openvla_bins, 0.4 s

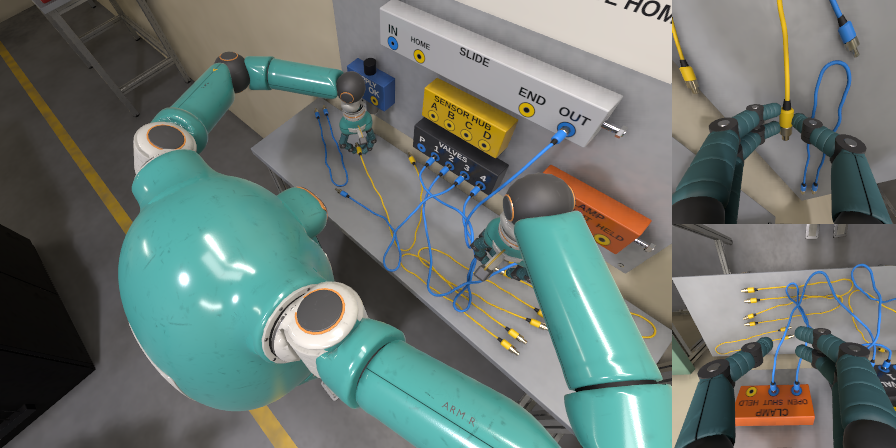R 292 71 635, 22 41 88, -68 -58 44, 24, tips 0 -21 145, 12 20 146, -12 20 146. L 70 -226 1073, 15 44 89, -97 25 4, 10, tips 0 16 145, 12 -11 146, -12 -10 146. Base. Camera 1675, -13 -49 -86

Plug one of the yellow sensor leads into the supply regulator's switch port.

128 128 128 128 128 128 49 128 128 128 128 128 128 128 128 128 123 112 103 137 154 178 0 128 128 128 128 128 128 128 128 128 128 128 128
